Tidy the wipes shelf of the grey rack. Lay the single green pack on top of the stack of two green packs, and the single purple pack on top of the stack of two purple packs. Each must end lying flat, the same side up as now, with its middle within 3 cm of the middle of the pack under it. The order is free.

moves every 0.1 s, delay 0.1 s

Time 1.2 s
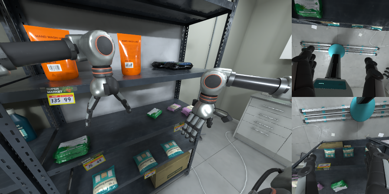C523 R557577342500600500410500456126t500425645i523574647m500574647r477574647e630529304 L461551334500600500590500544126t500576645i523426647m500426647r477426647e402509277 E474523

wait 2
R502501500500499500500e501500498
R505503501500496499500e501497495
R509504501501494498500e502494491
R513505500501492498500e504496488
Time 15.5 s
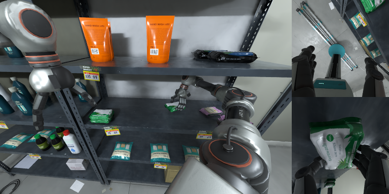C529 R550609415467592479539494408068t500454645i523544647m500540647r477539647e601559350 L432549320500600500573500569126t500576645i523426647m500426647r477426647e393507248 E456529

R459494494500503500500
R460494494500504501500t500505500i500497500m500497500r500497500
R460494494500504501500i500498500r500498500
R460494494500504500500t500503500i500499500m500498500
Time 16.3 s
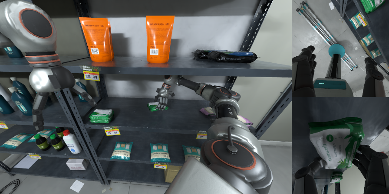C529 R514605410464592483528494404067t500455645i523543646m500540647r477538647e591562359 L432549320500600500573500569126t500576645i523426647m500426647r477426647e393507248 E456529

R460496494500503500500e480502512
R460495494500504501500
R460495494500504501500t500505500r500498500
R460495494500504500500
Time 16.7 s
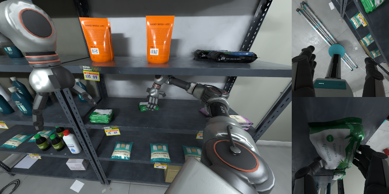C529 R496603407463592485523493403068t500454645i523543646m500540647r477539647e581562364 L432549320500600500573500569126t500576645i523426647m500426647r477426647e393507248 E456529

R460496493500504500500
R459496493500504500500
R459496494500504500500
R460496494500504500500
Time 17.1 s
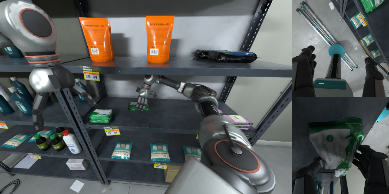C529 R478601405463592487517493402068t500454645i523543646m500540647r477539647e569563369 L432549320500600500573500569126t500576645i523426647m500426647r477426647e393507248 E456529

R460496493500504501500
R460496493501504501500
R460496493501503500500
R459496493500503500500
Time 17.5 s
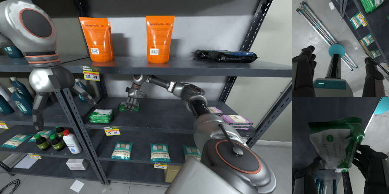C529 R460600402462592490511494401068t500454645i523543646m500540647r477539647e555563372 L432549320500600500573500569126t500576645i523426647m500426647r477426647e393507248 E456529

R459496493500504500500
R460497494500504500500e467493503
R460497494500504501500
R460497493501504501500
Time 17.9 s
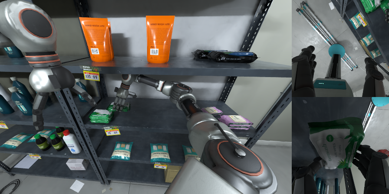C529 R442598399461592491505493400068t500454645i523543646m500540647r477539647e540561373 L432549320500600500573500569126t500576645i523426647m500426647r477426647e393507248 E456529

R460498492501504500500
R459498493500504500500
R460500494500504500500
R463502494501504500500
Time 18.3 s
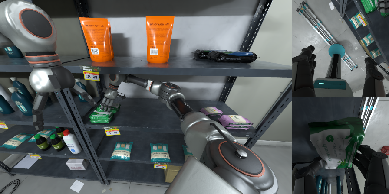C529 R424598396461592494499493400068t500454645i523543646m500540647r477539647e524560372 L432549320500600500573500569126t500576645i523426647m500426647r477426647e393507248 E456529

R468505494501503501500
R478511496
R488515498500501500500
R496514499
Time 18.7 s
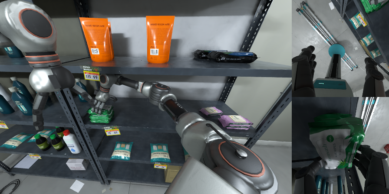C529 R414603395461592495496493400068t500454645i523544646m500540647r477539647e514561370 L432549320500600500573500569126t500576645i523426647m500426647r477426647e393507248 E456529

R499510499
hold
R501501500
hold
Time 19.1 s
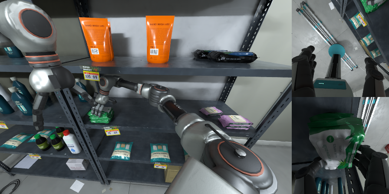C529 R413605394461592495496493400068t500454645i523544646m500540647r477539647e514562370 L432549320500600500573500569126t500576645i523426647m500426647r477426647e393507248 E456529

hold
R500500500
Rt500504500
Rt500499501i500503501m500503501r500503501
Rt500488501i500513501m500515501r500516501
Rt500481500i500519500m500522500r500524500
Rt500480499i500518499m500522498r500523498
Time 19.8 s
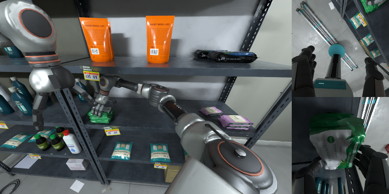C529 R414605394461592495496493400081t500449646i523550648m500548648r477547648e514562370 L432549320500600500573500569126t500576645i523426647m500426647r477426647e393507248 E456529

Rm500514499r500514498
Rt500492499
Rt500497500m500502500
Rt500499500
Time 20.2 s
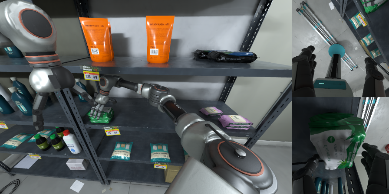C529 R414605394461592495496493400114t500433645i523565646m500565647r477565647e514562370 L432549320500600500573500569126t500576645i523426647m500426647r477426647e393507248 E456529

Rt500501500
R501500500
R506497501
R513493502
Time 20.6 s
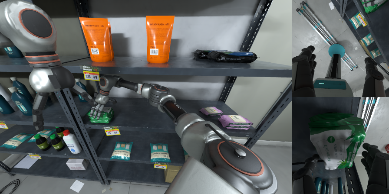C529 R414605394461592495496493400114t500434645i523565646m500565647r477565647e515562370 L432549320500600500573500569126t500576645i523426647m500426647r477426647e393507248 E456529

R523491502500500501500
R533491500t500499500
R541492497500500502500
R546494494500500503500
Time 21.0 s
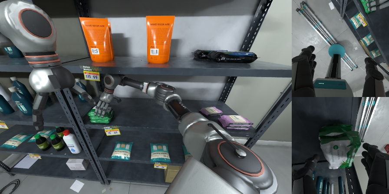C529 R425601395460591496496494400114t500434645i523565646m500565647r477565647e530562373 L432549320500600500573500569126t500576645i523426647m500426647r477426647e393507248 E456529

R548497491500500504500
R548500489501499504500
R548502487501499505500
R547505484501500506500
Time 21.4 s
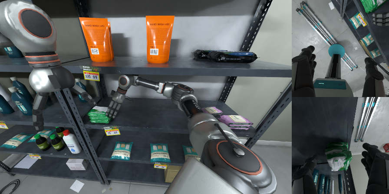C529 R446600390454589498497496400115t500433645i523565646m500565647r477565647e556564372 L432549320500600500573500569126t500576645i523426647m500426647r477426647e393507248 E456529

R545507481501500507500
R543508478501499508500
R541510475501499508500
R539512472502500509500
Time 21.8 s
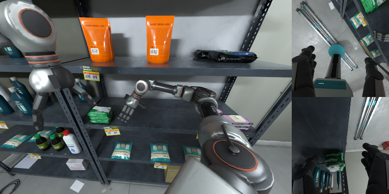C529 R465603382444583500497498400115t500433645i523565646m500565647r477565647e582565363 L432549320500600500573500569126t500576645i523426647m500426647r477426647e393507248 E456529

R536514469502500510500
R533515466502500510500
R530515463502501510500
R527515462502501510500
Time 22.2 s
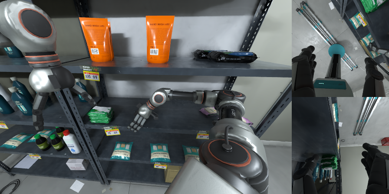C529 R481609367432574504496502400115t500433645i523565646m500565647r477565647e604559348 L432549320500600500573500569126t500576645i523426647m500426647r477426647e393507248 E456529

R523515464502501510500e529485469
R519513466502501509500e524489472
R514510472502500507500
R510508479501500505500
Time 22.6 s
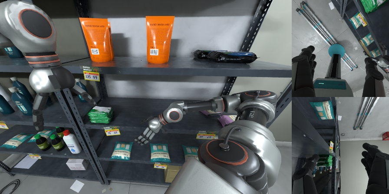C529 R490615352423563508493505400115t500433645i523565646m500565647r477565647e614553336 L432549320500600500573500569126t500576645i523426647m500426647r477426647e393507248 E456529

R505505488
hold
hold
hold
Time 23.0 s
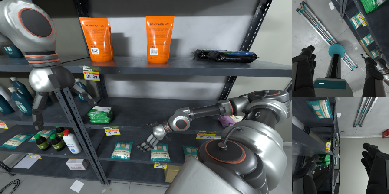C529 R492616348421560509493505400115t500433645i523565646m500565647r477565647e616552334 L432549320500600500573500569126t500576645i523426647m500426647r477426647e393507248 E456529

hold
L498500499
L492501498500498500500
L483502495500495500500
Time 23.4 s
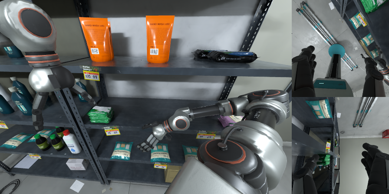C529 R492616348421560508493505400115t500433645i523565646m500565647r477565647e615552334 L431549319500600500572500569126t500576645i523426647m500426647r477426647e392507247 E456529

L473504492501493500500
L464505489501491499500e475508482
L456507485501488499500e471512478
L450511480501486500500e468514471
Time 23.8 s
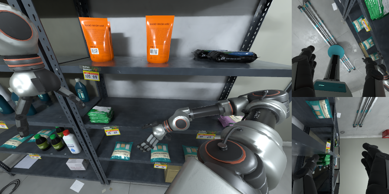C529 R492617348421560508493505400115t500433645i523565646m500565647r477565647e615552335 L418551316501600501563499577126t500576645i523426647m500426647r477426647e382511239 E456529

L445515475500484500500e467516466
L441518469500482499500e466519460
L439523463500480500500e466522454
L438526457500479500500e468525450
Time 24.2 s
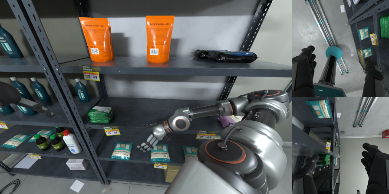C529 R492616348421560508493505400115t500433645i523565646m500565647r477565647e615552334 L393558303501600503541497591126t500576645i523426647m500426647r477426647e367519221 E456529

L439530451499478500500e471528444
L443534445498478500500e476530441
L448536441498477501500e482530439
L453537438498476501500e488531438
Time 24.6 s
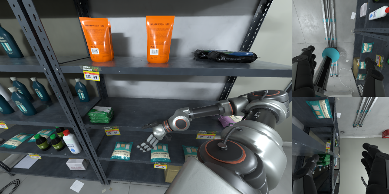C529 R492617348421560508493505400115t500433645i523565646m500565647r477565647e616552334 L368573281501600502509498600126t500576645i523426647m500426647r477426647e356532195 E456529

L460538435497477501500
L467538433496478501500
L474537434496478501500
L481535436497479501500
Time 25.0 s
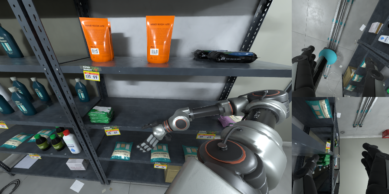C529 R492617348421560508493505400115t500433645i523565646m500565647r477565647e616552335 L351590252499600499474501596126t500576645i523426647m500426647r477426647e356545168 E456529

L488532439497481501500
L493528443496482501500
L496524449496484501500
L499521456496486501500
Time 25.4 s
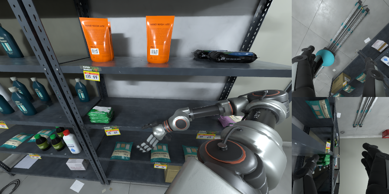C529 R492617348421560508493505400115t500433645i523565646m500565647r477565647e616552335 L345603226499600494447505584126t500576645i523426647m500426647r477426647e363553146 E456529

L501518463497488501500
L502513470498491501500
L502509478498494501500
L502506487498496500500
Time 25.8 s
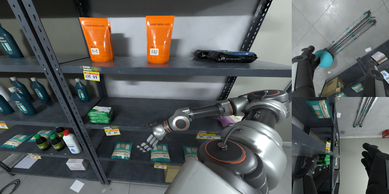C529 R492617348421560508493505400115t500433645i523565646m500565647r477565647e616552335 L346610210499600491433506574126t500576645i523426647m500426647r477426647e370557135 E456529

L501503495499498500500
L500500499
hold
L500500500
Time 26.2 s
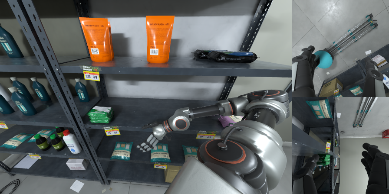C529 R492617348421561508493505400115t500433645i523565646m500565647r477565647e616552334 L346611208499599489432507573126t500576645i523426647m500426647r477426647e370558134 E456529

hold
B499499498
B496496492
B492492484
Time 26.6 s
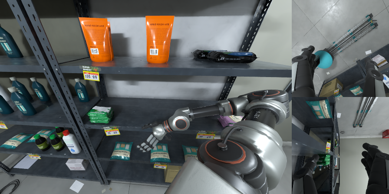C529 R492617348421561508493505400115t500433645i523565646m500565647r477565647e616552335 L346612208499599489432507573126t500576645i523426647m500426647r477426647e371558134 E456529

B487488476
B483484468
B480480460
B476475454
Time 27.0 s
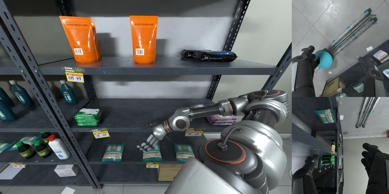C529 R492617348421561509493505400115t500433645i523565646m500565647r477565647e616552335 L346612208499599489432507573126t500576645i523426647m500426647r477426647e371558134 E456529

B473470448
B471465441
B470459436
B469453431
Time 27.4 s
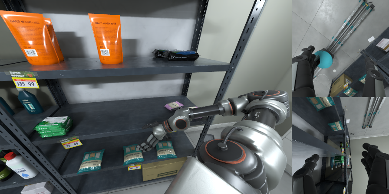C529 R492616348421561509493505400115t500433645i523565646m500565647r477565647e616552335 L346612208499599489432507573126t500576645i523426647m500426647r477426647e371558135 E456529

B468449427
B469444424
B472439422
B475436420
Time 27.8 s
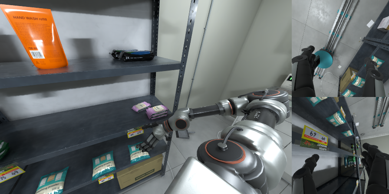C529 R492616348421561509493505400115t500433645i523565646m500565647r477565647e616552335 L346612208499599489432507573126t500576645i523426647m500426647r477426647e370558135 E456529

B478433418
B482431418
B487431419
B491433421
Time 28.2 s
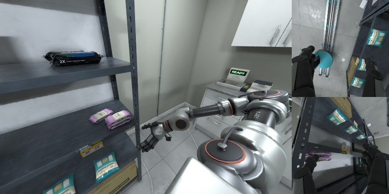C529 R492617348421560508493505400115t500433645i523565646m500565647r477565647e615552334 L346611208499599489432507573126t500576645i523426647m500426647r477426647e370558134 E456529

B495435423
B500437425
B504441429
B506447433
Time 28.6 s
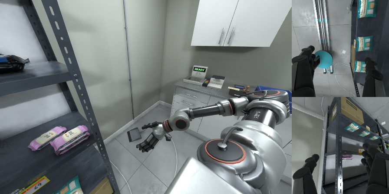C529 R492617348421560508493505400115t500433645i523565646m500565647r477565647e615552334 L346611208499599489432507573126t500576645i523426647m500426647r477426647e370558134 E456529

B508452439
B510458444
B510464450
B509470457
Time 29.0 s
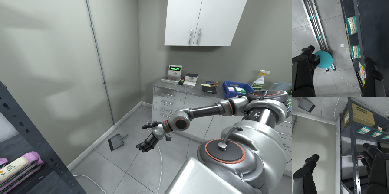C529 R492617347421560508493505400115t500433645i523565646m500565647r477565647e615552334 L346611207499599489432507573126t500576645i523426647m500426647r477426647e370558134 E456529

B509475465
B508481472
B505486479
B503492487
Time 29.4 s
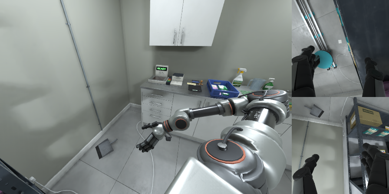C529 R492617347421560508493505400115t500433645i523565646m500565647r477565647e615552334 L346611207499599489432507573126t500576645i523426647m500426647r477426647e370558134 E456529

hold
hold
hold
hold
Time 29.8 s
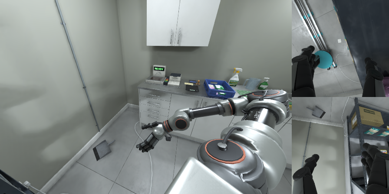C529 R492616348421561508493505400115t500433645i523565646m500565647r477565647e616552335 L346612208499599489432507573126t500576645i523426647m500426647r477426647e371558135 E456529

hold
hold
hold
hold
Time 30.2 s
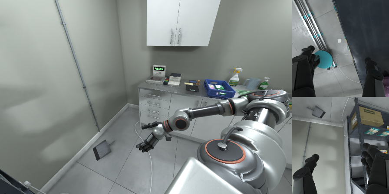C529 R492617348421560508493505400115t500433645i523565646m500565647r477565647e615552334 L346611208499599489432507573126t500576645i523426647m500426647r477426647e370558134 E456529

E502500
E515500
E539501
E570502
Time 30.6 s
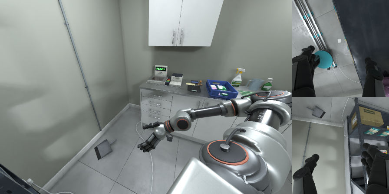C529 R499617348421560513487505401115t500433645i523565646m500565647r477565647e621552327 L345611217498599489436507577126t500576645i523426647m500426647r477426647e365558142 E460529

E600503
E626504
E645505
E655506
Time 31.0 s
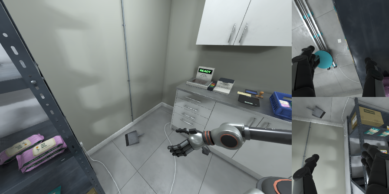C530 R554616332437561549441505419115t500433645i523565646m500565647r477565647e652552256 L356611291493599492480507598126t500576645i523426647m500426647r477426647e338557216 E488530

E655506
E645505
E627504
E601504
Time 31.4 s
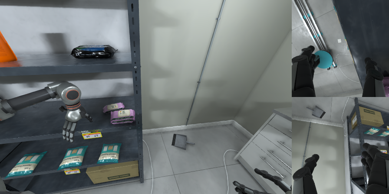C531 R603616277480561577404505471115t500433645i523565646m500565647r477565647e635552157 L420611363490599497543507590126t500576645i523426647m500426647r477426647e360557314 E526531

E568503
hold
hold
hold
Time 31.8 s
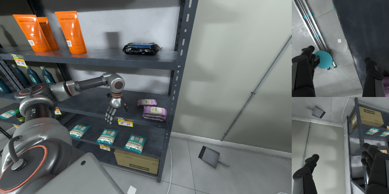C532 R610616251498561580400505494115t500433645i523565646m500565647r477565647e614551127 L452610377489599500563507577126t500576645i523426647m500426647r477426647e383557344 E539532

hold
hold
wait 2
L494498510500499500500t500495500i500505500m500505500r500505500
L487497522500497500500
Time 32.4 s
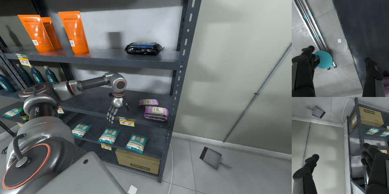C532 R610616251498560580400505494115t500433645i523565646m500565647r477565647e613551126 L452610379489599500563507577126t500575645i523427647m500427647r477427647e383557344 E539532

L484496534500495499500t500495500i500505500m500505500r500505500
L486495543500493499500t500496500i500504500m500504500r500504500
L497495548500490499500t500498501i500501500m500501500r500501500
L510496549501487498500t500486504i500507502m500507502r500507502
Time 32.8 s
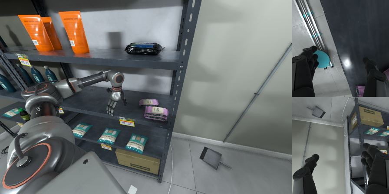C532 R611616251498560580400505494115t500433645i523565646m500565647r477565647e613551126 L447608397491600498554507584118t500569645i523433647m500433647r477433647e387556348 E539532

L523498545502486498500t500498500i500499500m500499500r500499500
L534499539502485499500t500489502i500506501m500506501r500506501
L542500532501485499500t500505498i500499499m500499499r500499499e542489525
L546502526501485498500t500497500i500502500m500502500r500502500e543491523
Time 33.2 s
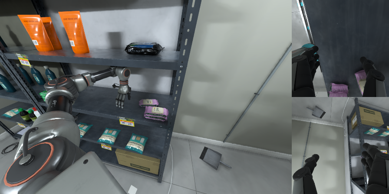C532 R611616251498561580400505494115t500433645i523565646m500565647r477565647e613551126 L461608414494600496534506594107t500562647i523437648m500437648r477437648e404552359 E539532

L549502521502486498500t500506498i500497499m500497499r500497499
L550503518502487498500
L551503515502487498500
L551503513502487498500
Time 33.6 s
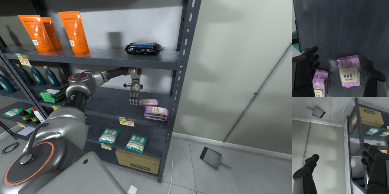C532 R610616251498561580400505494115t500433645i523565646m500565647r477565647e613551126 L482609422497600497514503599114t500567646i523435647m500435647r477435647e423551367 E539532

L548503511502488498500
L544503509502490499500
L535503506501492499500
L525502504501495499500
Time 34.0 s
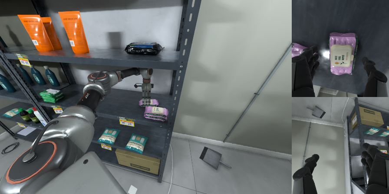C532 R610616251498561580400505494115t500433645i523565646m500565647r477565647e613551126 L501610426499600498498502600116t500567645i523434647m500434647r477434647e441552370 E539532

L512501502501497499500
L503500500
hold
hold
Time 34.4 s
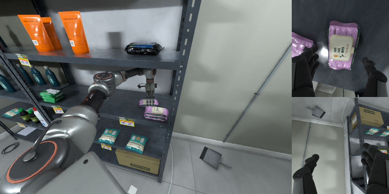C532 R610616251498561580400505494115t500433645i523565646m500565647r477565647e613551126 L505610427500600499495501600116t500568645i523434647m500434647r477434647e444552370 E539532

L509502501
L517504502
L521509502
L521514501
